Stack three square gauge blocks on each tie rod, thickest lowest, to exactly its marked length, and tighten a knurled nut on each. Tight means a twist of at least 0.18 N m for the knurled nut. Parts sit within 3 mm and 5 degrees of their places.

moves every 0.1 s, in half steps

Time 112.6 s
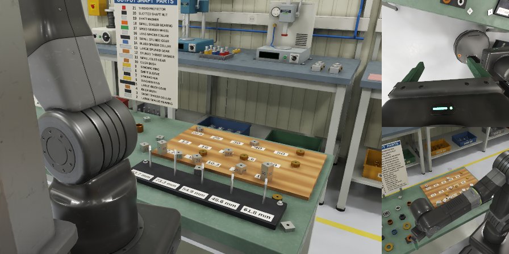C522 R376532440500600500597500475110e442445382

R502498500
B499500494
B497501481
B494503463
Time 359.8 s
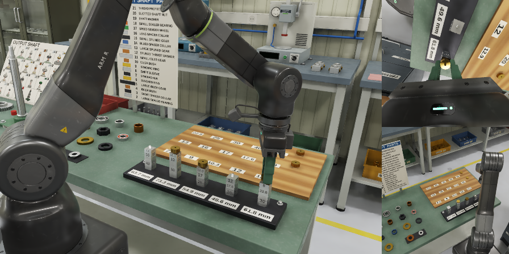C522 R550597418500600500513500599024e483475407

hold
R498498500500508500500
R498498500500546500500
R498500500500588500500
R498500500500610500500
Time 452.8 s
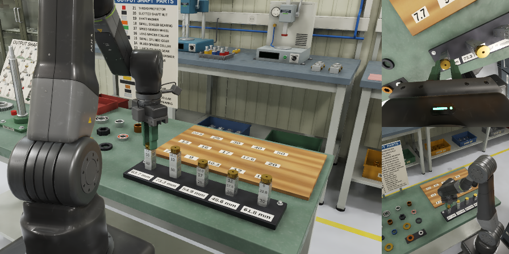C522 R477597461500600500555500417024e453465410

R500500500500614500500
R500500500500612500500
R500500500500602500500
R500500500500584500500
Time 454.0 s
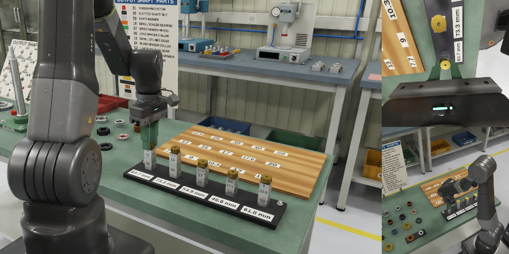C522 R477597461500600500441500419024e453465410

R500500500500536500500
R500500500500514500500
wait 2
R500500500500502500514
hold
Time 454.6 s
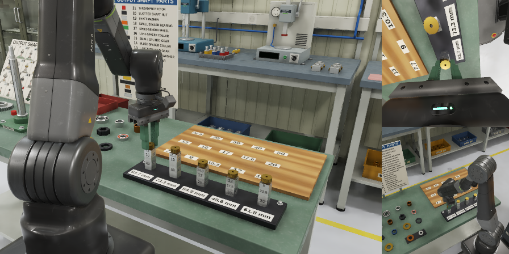C522 R477597461500600500433500425024e453465410

hold
hold
hold
hold
hold
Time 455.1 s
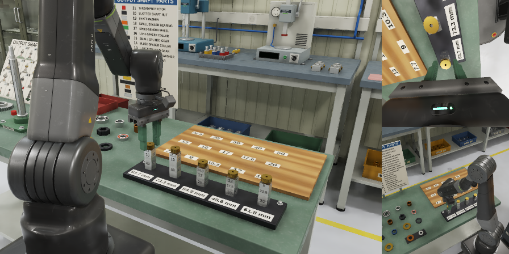C522 R477597461500600500433500426038e453466410

hold
R501474498
R503450495500498500540
R510440483502478500540
R521448468500456500540
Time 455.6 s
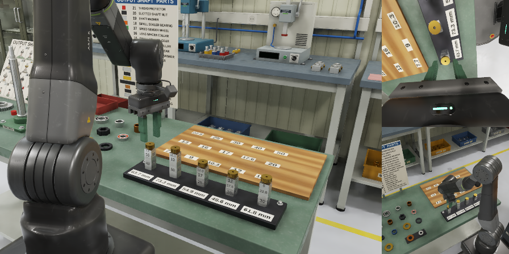C522 R478589460500600500438500422038e452463402

R533458452500438500540
R541466442500426500540
R544470437500418500539
R546474437498416500500
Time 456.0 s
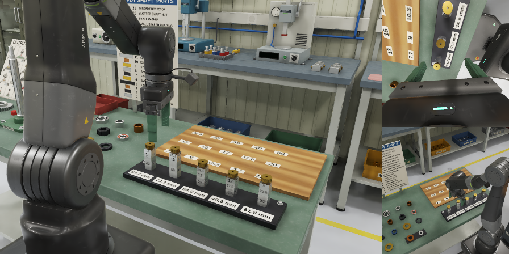C522 R486581449500600501485501401110e451460389

R546476437498416499500
R544476437500416498500
R544476437500416498500
R544476439498418500500
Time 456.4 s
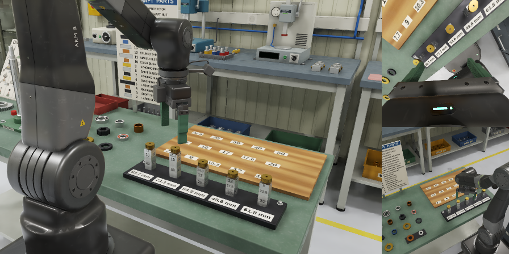C522 R495576435500600501546501411110e449460379

R541478442498422500500
R538480447500428498500
R527486462500448498500
R517492477498470499500
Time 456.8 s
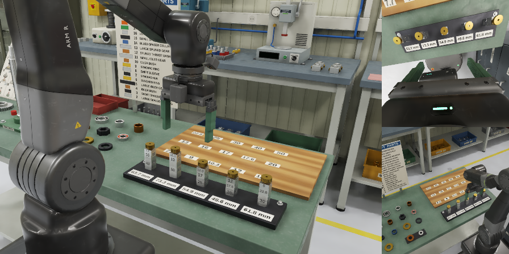C522 R503572425500600501583501444110e447459374

R508496492498486499500
hold
R500500500500500500500
hold
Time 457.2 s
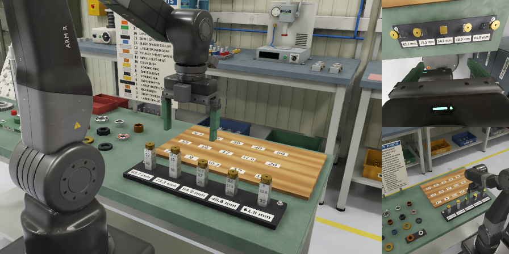C522 R504571424500600500586500450110e447459374

hold
hold
hold
hold
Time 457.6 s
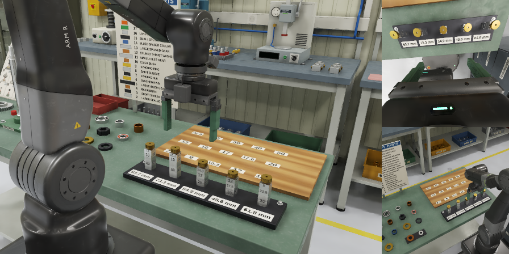C522 R504571424500600500586500449110e447459374

hold
hold
hold
hold
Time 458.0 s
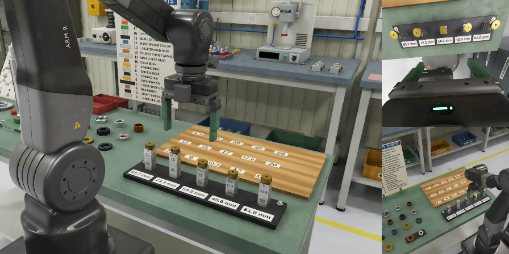C522 R504571424500600500586500449110e447459374

done
